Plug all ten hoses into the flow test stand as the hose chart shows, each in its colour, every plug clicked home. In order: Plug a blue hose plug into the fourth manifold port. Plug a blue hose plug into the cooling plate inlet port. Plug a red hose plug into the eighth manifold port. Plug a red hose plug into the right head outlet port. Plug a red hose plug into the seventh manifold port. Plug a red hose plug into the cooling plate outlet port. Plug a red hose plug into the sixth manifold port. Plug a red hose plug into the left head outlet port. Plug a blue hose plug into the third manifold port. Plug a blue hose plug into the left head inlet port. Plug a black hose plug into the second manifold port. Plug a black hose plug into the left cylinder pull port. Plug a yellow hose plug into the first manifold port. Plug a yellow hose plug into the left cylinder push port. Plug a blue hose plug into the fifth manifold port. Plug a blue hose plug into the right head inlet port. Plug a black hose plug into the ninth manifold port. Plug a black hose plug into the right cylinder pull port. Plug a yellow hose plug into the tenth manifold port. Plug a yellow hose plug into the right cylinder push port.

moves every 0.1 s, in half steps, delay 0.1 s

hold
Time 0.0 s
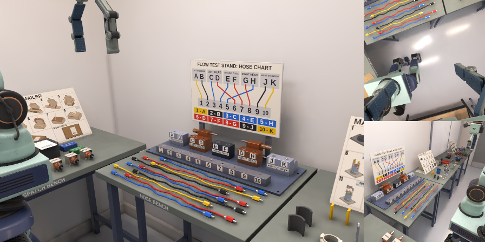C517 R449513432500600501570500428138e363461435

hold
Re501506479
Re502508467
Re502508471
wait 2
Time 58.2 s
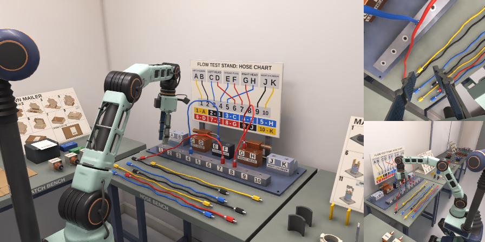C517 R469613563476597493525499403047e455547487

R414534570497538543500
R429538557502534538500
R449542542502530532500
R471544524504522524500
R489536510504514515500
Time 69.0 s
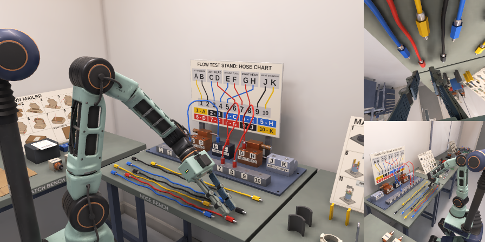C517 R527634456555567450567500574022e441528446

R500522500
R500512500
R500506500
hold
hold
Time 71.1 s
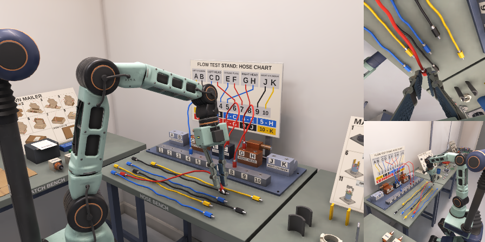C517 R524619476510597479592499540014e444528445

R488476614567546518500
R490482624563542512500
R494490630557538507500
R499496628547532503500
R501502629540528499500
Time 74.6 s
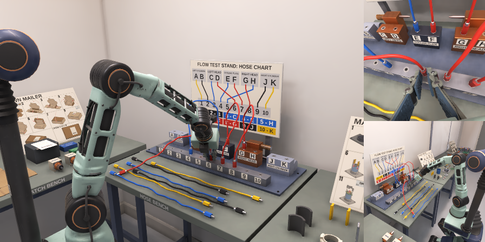C517 R523627541517575564597500474014e452531448

hold
R498500499500500500510
R497500501500500500508
hold
hold
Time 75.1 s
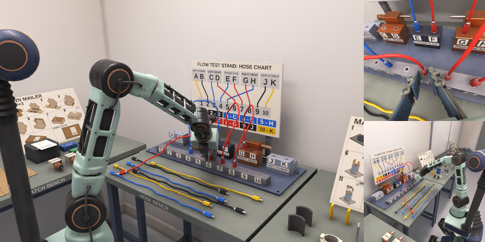C517 R522628542517574565597500475022e452531448

R496490489
R489470472497500501500
R465454466489506504524
R435450469479514508500
R413454479468520511500
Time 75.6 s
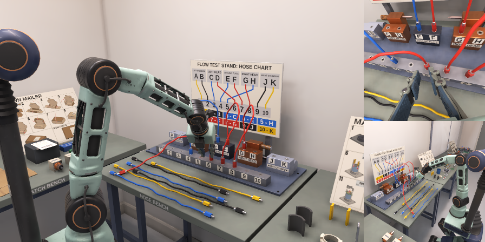C517 R514619535518580558595500470034e440527444

R410464488462524515500
R410474499461526517500
R398480505457530520500
R383482509453534524500
R378490511453534529500
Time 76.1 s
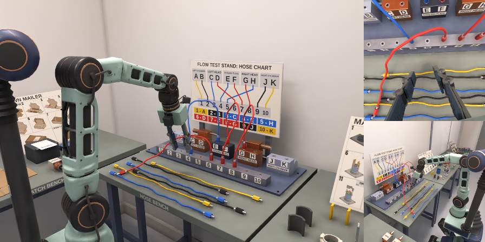C517 R490612534514596524586501449046e433527444

R373496515455534534500
R373506520459534536500
R374516522462532537500
R374526522466532539500
R378534524470530541500
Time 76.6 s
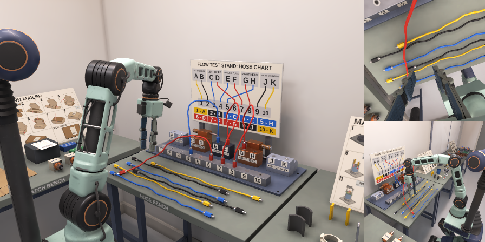C517 R455612539483597485565500424046e445532462

R396538519475526539500
R414542517478524536500
R439546511484520528500
R468546507490514522500
R488530501497508512500
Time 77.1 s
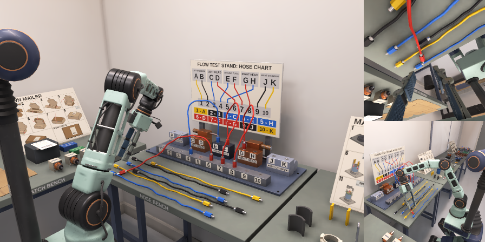C517 R433623543451583473547499412046e453541477

hold
hold
R501500503500500500500
hold
R500502500499500502476
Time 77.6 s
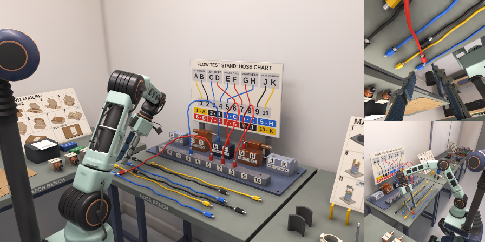C517 R432626544448581474545500411046e455542479

R500516496495502511500
R503536495490502522500
R504544495491502520500
R504540497e527524517
R499530497e514512507
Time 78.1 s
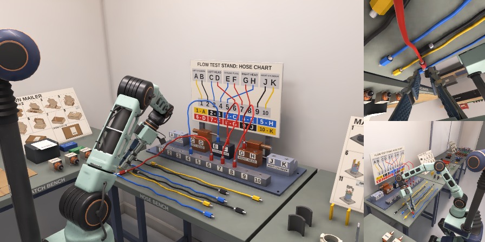C517 R433633543438572470544500410022e461547483

R500522500
R500514500
R500506500
R500502500
R500500500500500500477
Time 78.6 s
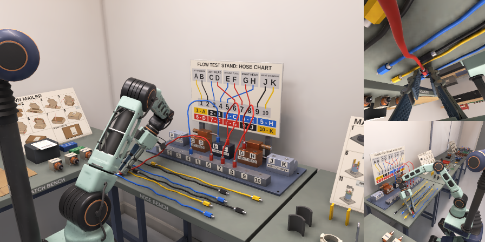C517 R433638542438573470544500410022e463549484

R500500500
hold
hold
hold
hold
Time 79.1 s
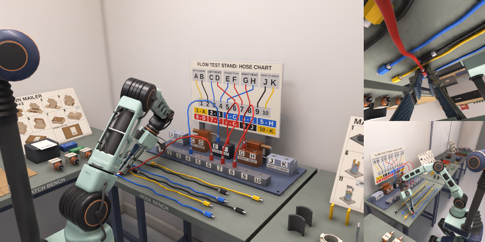C517 R433638542438573470544500410014e463550485

hold
hold
R505474503503500495500
R514448509507500486500
R538436522514502471500
R564438542520504458500
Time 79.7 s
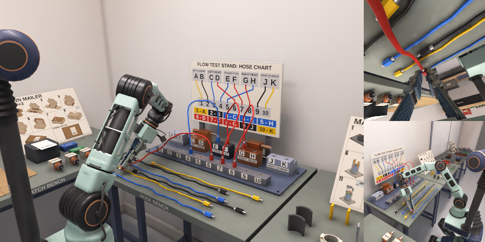C517 R437629545447581475543500410014e458544480

R587446555522506449500
R599460562525506443500
R603468567526506441500
R605472568526506441500
R609476569526506440500
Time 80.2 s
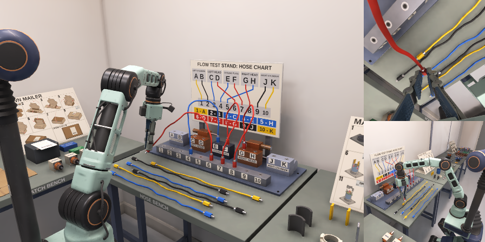C517 R460618560489599495538500408014e451540477

R609482569524504440500
R608486567523504442500
R610492568522504444500
R607496564520504449500
R604500560517504455500
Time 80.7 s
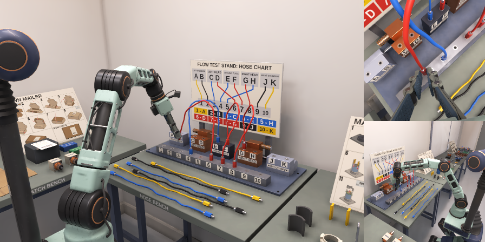C517 R490614578540591514534500406014e445541481

R595502552514502462500
R580504540511502472500
R564502528507500481500
R549504519503500488500e518516518
R527504508e516510508
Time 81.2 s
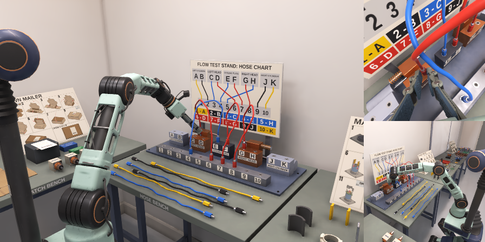C517 R512614589563575520531500405014e445547490

Re505502503
hold
R500500500
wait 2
R500508500503500504500
R499514497505500504500
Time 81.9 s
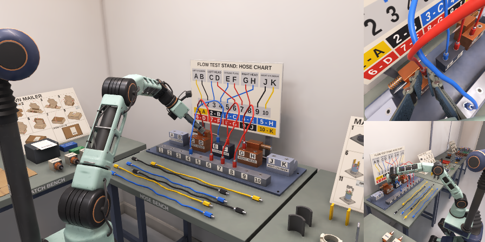C517 R514615590564574521531500405014e448548491

R499516497
R500516500
R499518502
R500518500
R500526500
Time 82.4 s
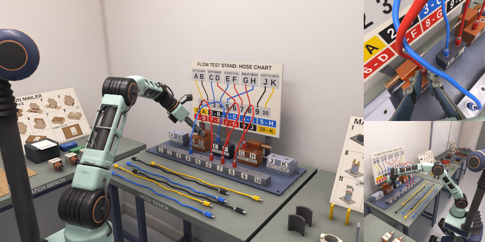C517 R514618590563575522531502405014e448548491

R500538500
R500546500
R500552500
R500546500
R499542502
